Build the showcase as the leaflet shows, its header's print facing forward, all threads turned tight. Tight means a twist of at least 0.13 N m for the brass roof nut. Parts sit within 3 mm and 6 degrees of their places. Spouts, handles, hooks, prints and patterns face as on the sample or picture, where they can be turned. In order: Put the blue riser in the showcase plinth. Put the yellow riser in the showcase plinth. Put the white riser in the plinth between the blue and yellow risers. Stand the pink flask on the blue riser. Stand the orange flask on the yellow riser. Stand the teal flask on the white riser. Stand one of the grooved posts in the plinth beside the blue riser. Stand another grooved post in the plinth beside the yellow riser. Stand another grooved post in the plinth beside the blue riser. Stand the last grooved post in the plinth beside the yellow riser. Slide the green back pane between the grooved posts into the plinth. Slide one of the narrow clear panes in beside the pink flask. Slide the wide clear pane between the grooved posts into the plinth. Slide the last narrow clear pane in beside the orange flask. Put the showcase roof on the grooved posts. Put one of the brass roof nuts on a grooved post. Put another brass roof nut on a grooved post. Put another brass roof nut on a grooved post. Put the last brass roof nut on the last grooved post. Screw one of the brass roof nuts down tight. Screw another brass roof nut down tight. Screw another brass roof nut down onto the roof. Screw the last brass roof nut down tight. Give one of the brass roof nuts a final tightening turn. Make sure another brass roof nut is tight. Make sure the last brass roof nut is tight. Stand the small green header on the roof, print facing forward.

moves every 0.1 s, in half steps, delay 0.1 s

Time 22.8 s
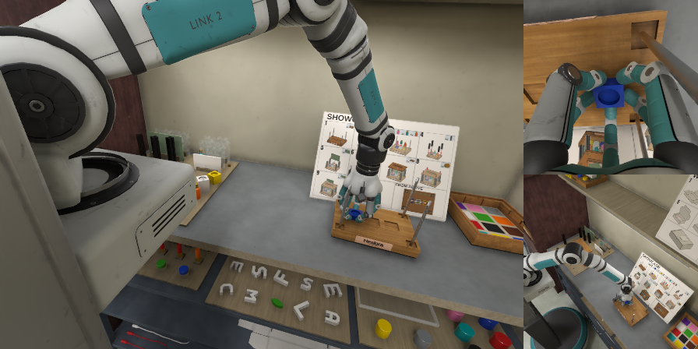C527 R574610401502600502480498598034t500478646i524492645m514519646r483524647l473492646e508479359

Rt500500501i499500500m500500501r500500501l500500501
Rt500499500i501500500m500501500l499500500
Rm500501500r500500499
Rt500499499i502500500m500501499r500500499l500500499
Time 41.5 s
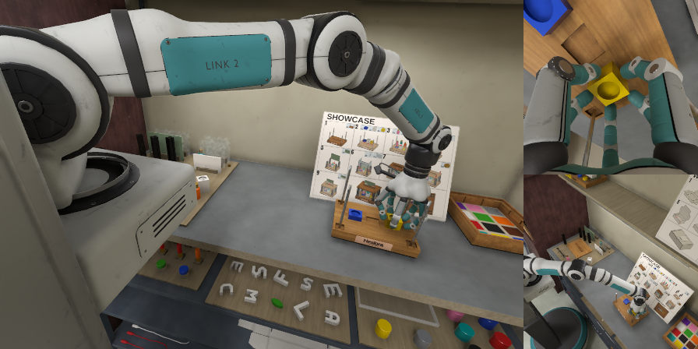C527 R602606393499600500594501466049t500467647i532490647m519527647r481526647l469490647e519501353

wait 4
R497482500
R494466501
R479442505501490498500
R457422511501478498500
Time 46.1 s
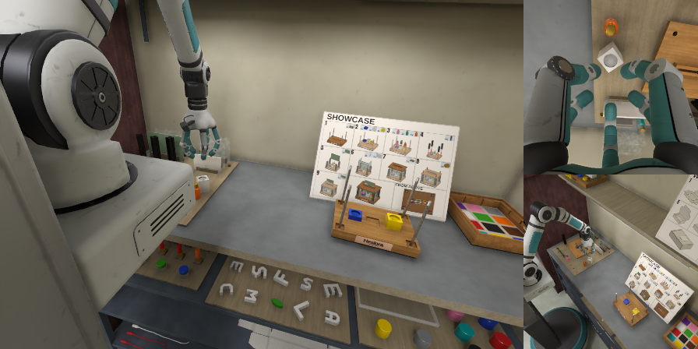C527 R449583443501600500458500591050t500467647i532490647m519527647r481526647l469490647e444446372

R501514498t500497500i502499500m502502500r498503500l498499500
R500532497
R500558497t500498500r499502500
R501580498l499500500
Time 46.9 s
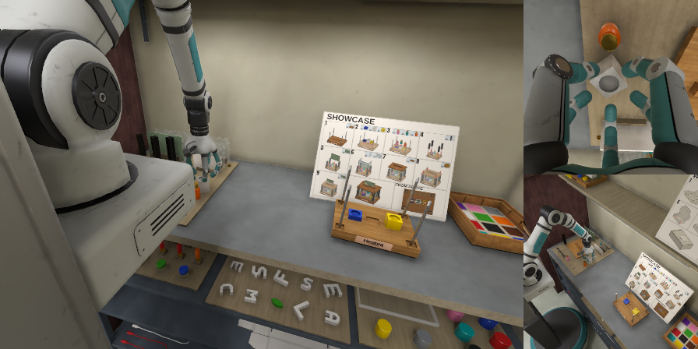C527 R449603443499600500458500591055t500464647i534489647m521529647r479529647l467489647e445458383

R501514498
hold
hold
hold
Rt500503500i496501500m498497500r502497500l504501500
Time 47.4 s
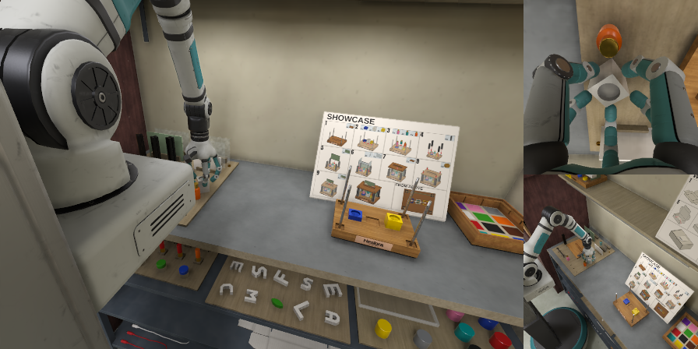C527 R449608443499600500458500591055t500464647i534489647m521529647r479529647l466489647e445461385

Rt500505500i495502500m497496500r503496500l505502500
Rt500505500i495502500m497496500r503496500l505502500
Rt500505500i495502500m497496500r503496500l505502500
Rt500505500i495502500m497496500r503496500l505502500
Rt500505500i495502500m497496500r503496500l505502500
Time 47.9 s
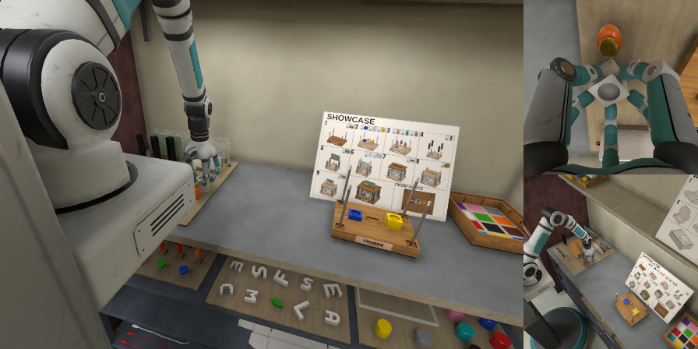C527 R449608443499600500458500591044t500470647i528491647m518525647r482525647l472491647e445461385

Rt500500499i494502500m498498500r503496500l506502500
Rt500502499i498500499m498498499r501498499l503501499
Rt500507497i491502496m495492496r505492496l509502496
Rt500512495i485504491m491486492r509487492l515505491
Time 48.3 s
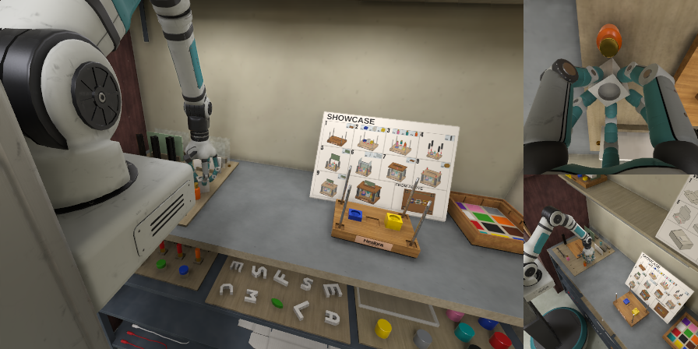C527 R449608443500600500458500591040t500471647i525492648m516523647r484523647l474492648e445460385

Rt500514494i481506490m489484491r511484491l519506490
Rr509485491
Rm491486492r508485492l518505491
hold
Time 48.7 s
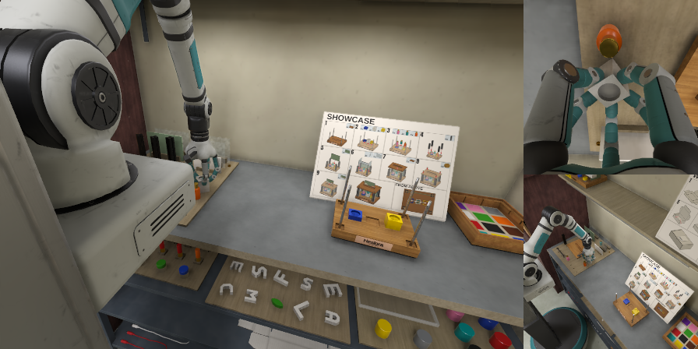C527 R449608443499600500458500591036t500473646i524493646m514521646r486521646l476493646e445461385

Rm493485493
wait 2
R501482498
R508468496
R537458487498494499500i482505491r507485493l518504491
R570454478498490499500
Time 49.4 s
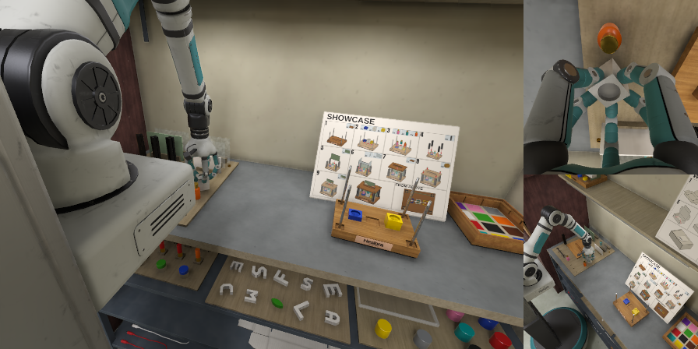C527 R449605443500600500458500591036t500473646i524493646m514521646r486521646l476492646e445458384

R597458471498486499500
R612466467498482499500m494485492r506485492
R618468466498482499500
R617470463498482499500
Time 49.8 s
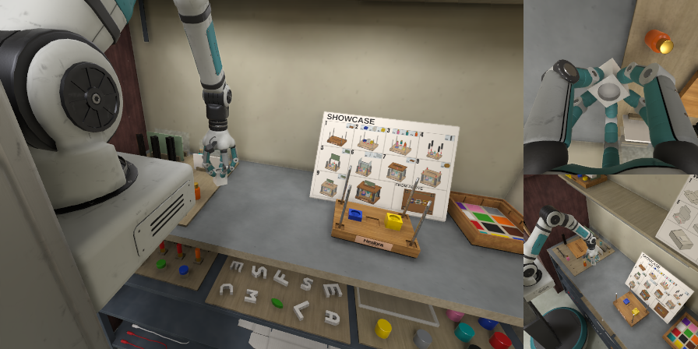C527 R468596438500600499449501586036t500473646i524492646m514521646r486521646l476492646e454453377

R616470462498482499500
R616468462498482499500m495485493
R616466462497482498500
R615466459497482498500
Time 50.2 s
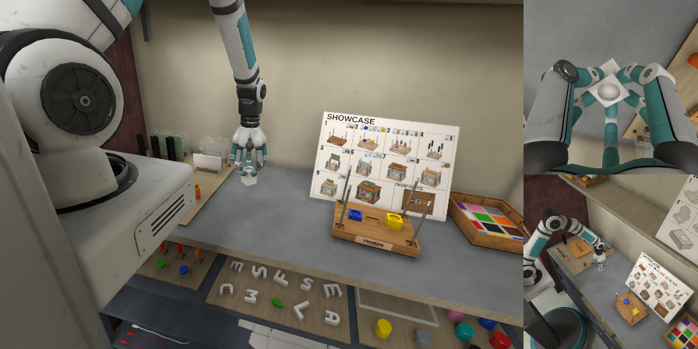C527 R494590430501600498437502578036t500472647i524492646m514521646r486521646l476492646e465450370

R614466458498482499500m495485493r505485493
R614464461498482499500
R612464460497482498500
R611464459497482498500
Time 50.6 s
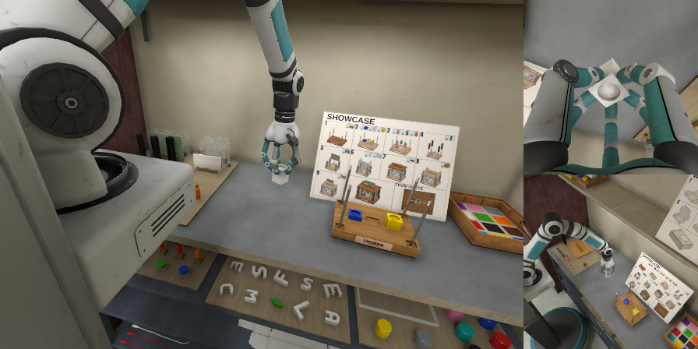C527 R516584423501600497428503570036t500472647i524492646m514521646r486521646l476492646e475449364

R612468457498482499500
R614472458498482499500i481505490m496485493r504485493
R615480457497480498500
R615490457497480498500
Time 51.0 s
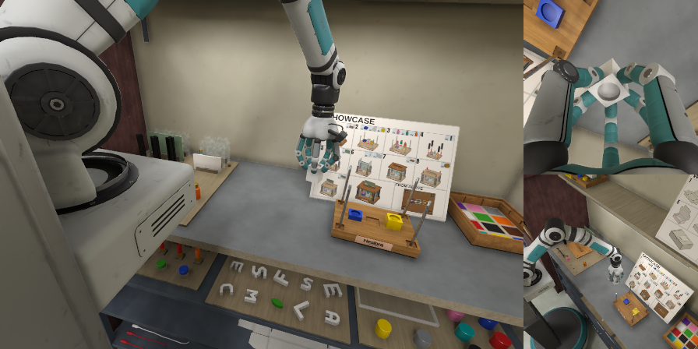C527 R544576413502600496418504558036t500472647i524492646m514521646r486521646l476492646e485452359

R614508458498480499500
R610526460498480499500
R603550463496480499500t500515493m497485494r504485494l519505490
R592568468497482498500
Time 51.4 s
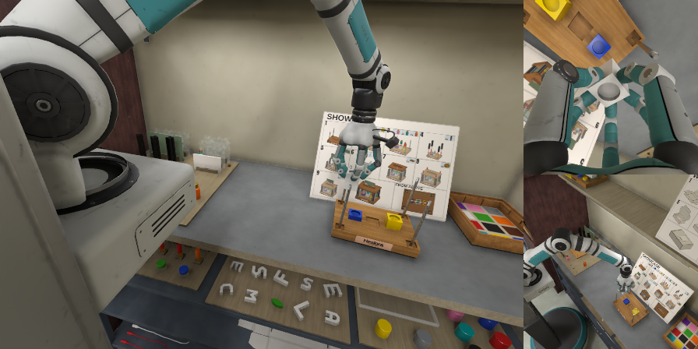C527 R569578404503600494410505544036t500472647i524492646m515520646r485521646l476492646e497461357

R573576474498486499500
R553574481500490497500
R527558490500494497500
R505538496
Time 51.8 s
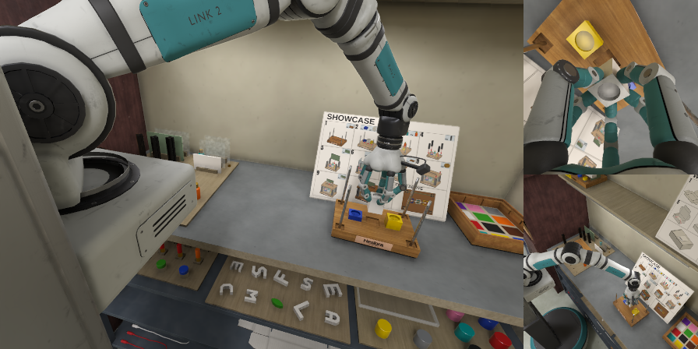C527 R585592399503600492406506534036t500472647i524492646m515521646r485521646l476492646e509479357

R497516500
R496502499
hold
hold
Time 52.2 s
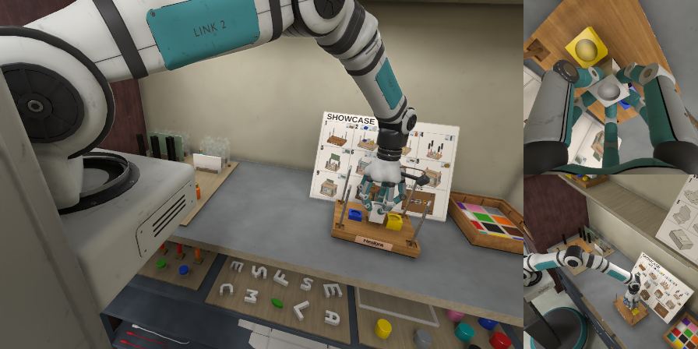C527 R588599398504600492406507533036t500472647i524492646m515521646r485521646l476492646e511483358

Rm498485494r503485493
hold
R496496499
R494496501
R494496501
hold
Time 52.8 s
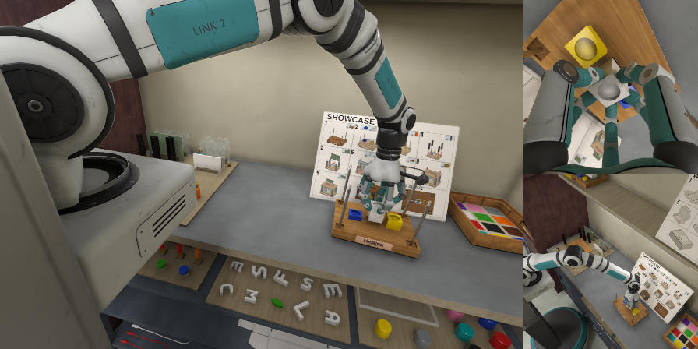C527 R587599399505600492406507533036t500472647i524492646m515520646r485521646l476492646e510483358

Rr502485494
hold
R497500498
R497504498
R497506498
R497504498i480505490m499485495
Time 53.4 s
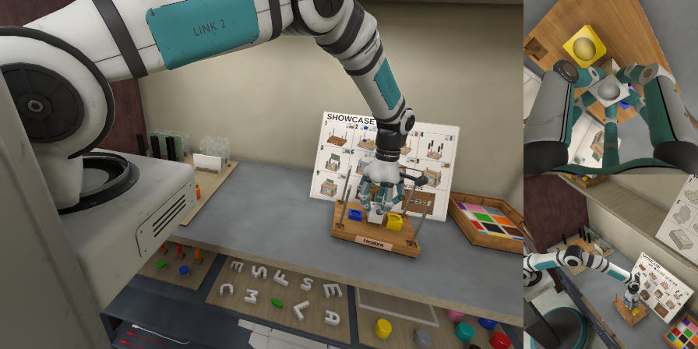C527 R587600399505600492406507533036t500472647i524492646m515520646r485521646l476492646e510483358

R497504498
R497504498
R498502499
R497500500
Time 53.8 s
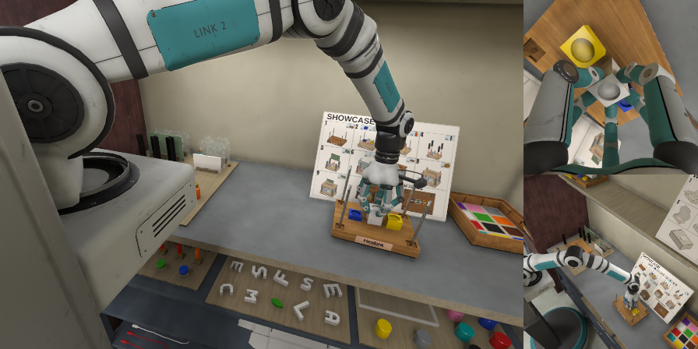C527 R587601398505600492406507533036t500472647i524492646m515520646r485521646l476492646e511484358

R496500502
R495500504
Rm499486494r501485494l519504490
R496500502
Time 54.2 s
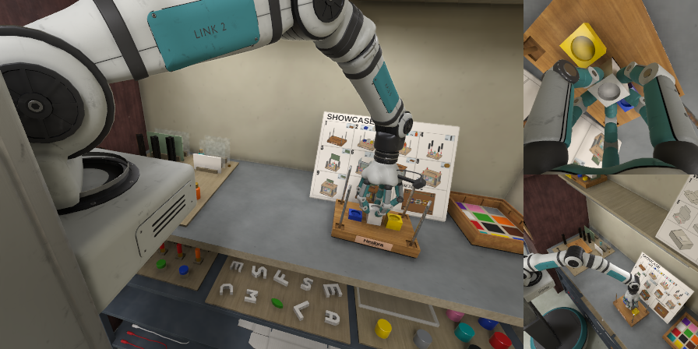C527 R587602399505600492406507533036t500472647i524492646m515520646r485521646l476492646e511484359

R496498502503500500500
R497498500506500502500
R500498497508500503500
R499500494508500503500
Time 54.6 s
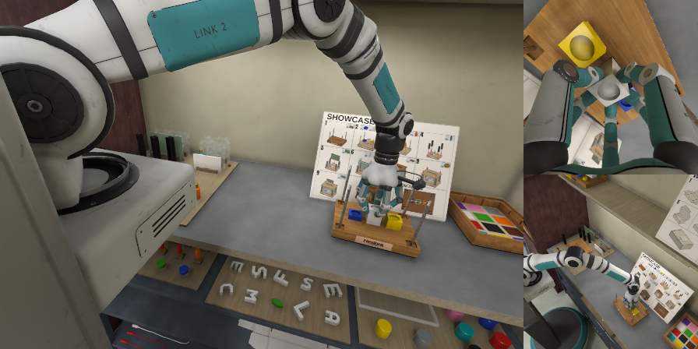C527 R587602399504600494406505533036t500472647i524492646m515520646r485520646l476491646e511484358

R499500494508500503500
R499500494
R499500494503500502500
R500500497
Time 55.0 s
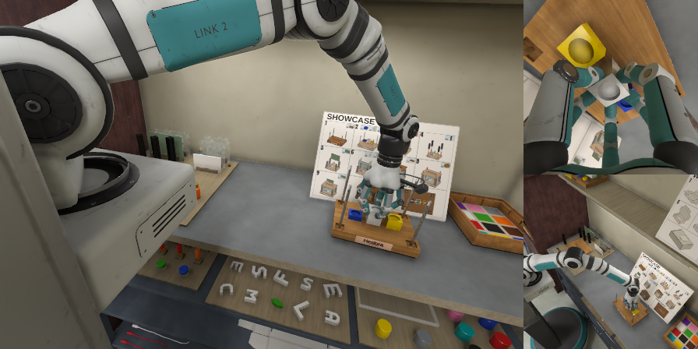C527 R587603398502600498406502533036t500472647i524492646m515520646r485520646l476492646e512484357

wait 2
Rt500510496i488503494m498492497r502492497l512503494
Rt500502499i498500499m500499499r500498499l502500499
Rt500499500i501500500m501500500r499500500l499500500
Rm501500500r499500500
Rt500499500m501500500r499500500
Ri501500500m501501500r499501500l500499500
Rt500496500i504499500m503503500r497503500l496498500
Rt500495500i506498500m505505500r495505500l494498500
